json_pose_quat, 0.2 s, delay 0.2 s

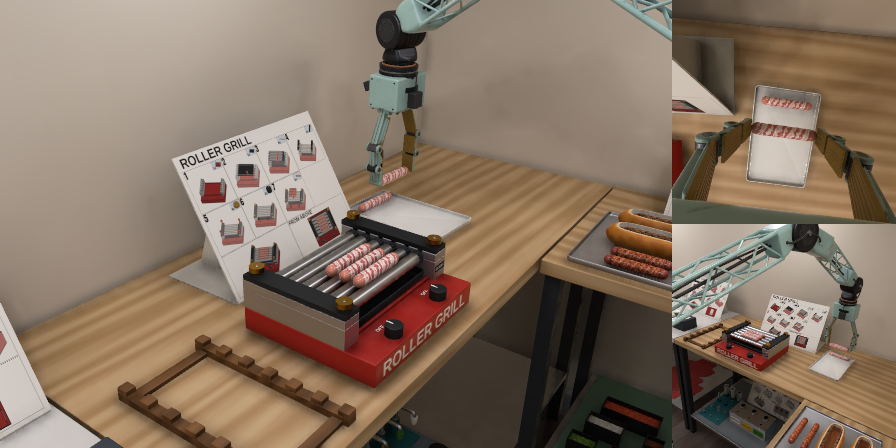R 1005 -291 112, 1 0 -100, -6 -100 0, 123. Base. Camera 195 1043 688, 54 -73 -42, -80 -60 1
{"arm": {"position": [1.005, -0.291, 0.112], "rotation": [0.001, 1.000, -0.028, 0.005], "gripper": 0.123}, "base": [0.000, 0.000, 0.000]}

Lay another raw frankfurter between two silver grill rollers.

{"arm": {"position": [0.983, -0.228, 0.166], "rotation": [0.000, 1.000, -0.024, 0.001], "gripper": 0.120}}
